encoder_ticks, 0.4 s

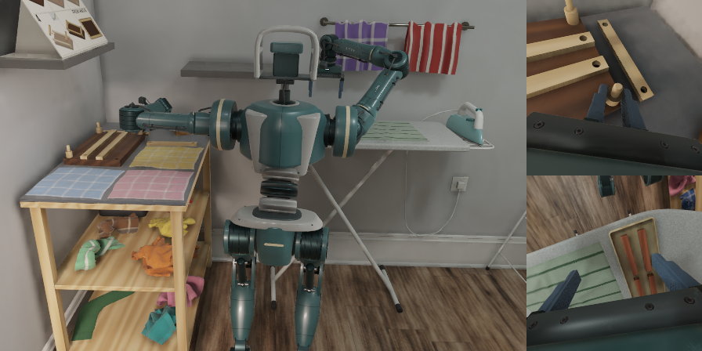R joints 143 34 -111 97 -47 97 -123, 389 -149 252, 0 0 -100, 0 100 0, 110. L joints 74 99 -80 106 -139 68 78, 403 659 46, 39 66 -64, 85 -52 -2, 22. Torso joints 244. Base. Camera -1487 -74 660, 92 8 -39, 10 -99 3
3681,2441,780,3150,1519,3154,645,110,2895,3175,1138,3255,471,2826,2936,22,244,0,0,2048

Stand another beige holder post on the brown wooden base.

3681,2442,780,3152,1518,3153,645,110,2893,3181,1139,3282,468,2820,2942,11,244,0,0,2048
